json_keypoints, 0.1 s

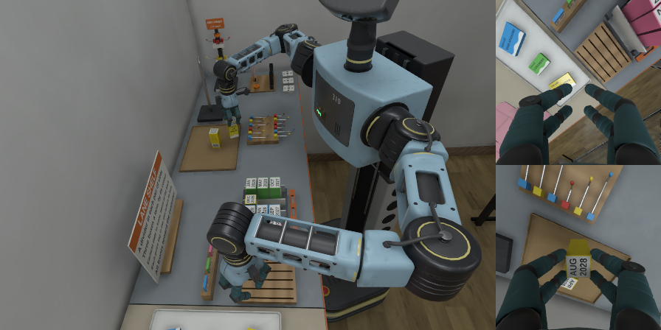R 328 -420 938, 4 -3 -100, -6 100 -3, 31, tips 19 -23 131, 19 24 131, -19 24 131, -19 -24 131. L 479 307 1017, 0 0 -100, -92 -40 0, 17, tips 19 16 131, 19 -16 131, -19 -17 131, -19 16 131. Base. Camera 490 596 1656, -14 -70 -70, -95 30 -12
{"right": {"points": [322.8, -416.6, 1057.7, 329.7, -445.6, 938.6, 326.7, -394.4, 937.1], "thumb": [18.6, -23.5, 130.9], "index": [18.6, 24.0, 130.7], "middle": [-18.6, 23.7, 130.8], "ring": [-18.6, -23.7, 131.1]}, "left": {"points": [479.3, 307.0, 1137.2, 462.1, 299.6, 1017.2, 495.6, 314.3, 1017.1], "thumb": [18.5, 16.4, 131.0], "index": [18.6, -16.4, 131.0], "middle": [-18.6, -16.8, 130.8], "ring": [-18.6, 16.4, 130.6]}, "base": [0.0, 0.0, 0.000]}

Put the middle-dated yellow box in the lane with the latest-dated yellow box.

{"right": {"points": [325.6, -344.7, 1075.1, 337.3, -364.8, 956.0, 328.3, -329.9, 954.7], "thumb": [18.6, -19.3, 129.8], "index": [18.6, 16.0, 128.7], "middle": [-18.6, 14.8, 128.7], "ring": [-18.6, -14.7, 129.1]}, "left": {"points": [479.2, 306.9, 1137.3, 461.9, 299.4, 1017.4, 495.7, 314.2, 1017.3], "thumb": [18.5, 16.1, 130.5], "index": [18.6, -16.7, 131.1], "middle": [-18.6, -16.1, 130.7], "ring": [-18.6, 15.8, 130.5]}, "base": [0.1, 0.1, 0.000]}
